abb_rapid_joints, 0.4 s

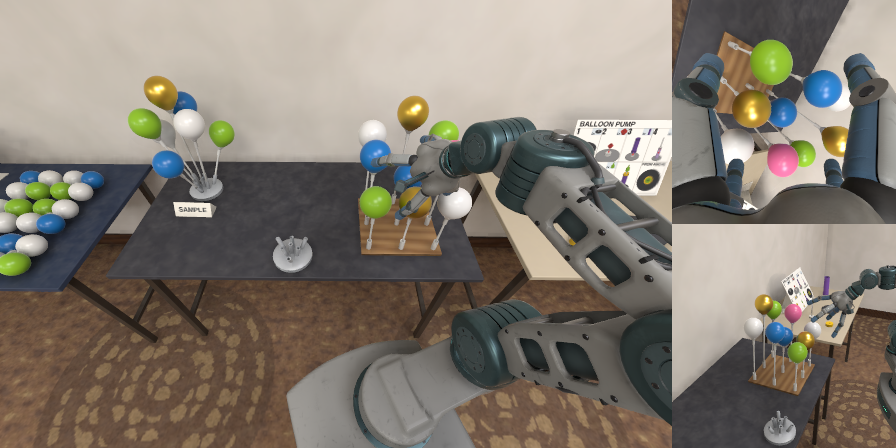R joints 89 -82 -31 128 -1 41 30, 423 -205 1159, 67 -7 -74, 58 -56 58, 160, tips 0 -93 158, 93 0 158, 0 93 158, -93 0 158. Torso joints 595. Base. Camera 13 136 1564, 62 -23 -75, -34 -94 0
MoveAbsJ [88.5,-81.9,-30.9,127.6,-0.7,40.8,29.9], vmax, fine, tool0;
g_MoveTo 160.4;
Set_thumb [0.0,-93.3,157.5];
Set_index [93.1,0.0,157.6];
Set_middle [0.0,93.2,157.6];
Set_ring [-93.2,0.0,157.6];
Set_torso [594.9];
Set_base [0.0,0.0,0.0];

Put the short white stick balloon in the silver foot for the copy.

MoveAbsJ [88.2,-82.2,-31.0,127.7,-0.1,40.9,30.0], vmax, fine, tool0;
Set_thumb [0.0,-93.3,157.6];
Set_middle [0.0,93.1,157.6];
Set_ring [-93.1,0.0,157.6];
Set_base [0.0,0.0,-6.8];
